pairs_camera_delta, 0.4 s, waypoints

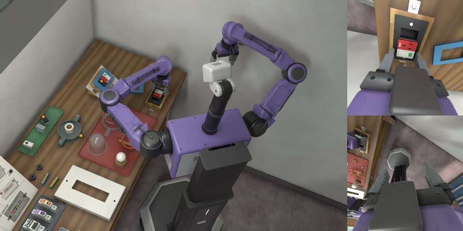R 232 -251 1798, -12 56 82, 95 -17 26, 94. L -74 -137 2018, -12 56 82, -93 -36 11, 57. Base. Camera 1632, 12 -56 -82

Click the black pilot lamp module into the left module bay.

R: position x=+0 y=+0 z=+0 | L: position x=+2 y=-29 z=-45 rotation rx=+0.5 ry=-2.4 rz=-3.5 | base forward=+0 left=+0 turn_left=+0.0
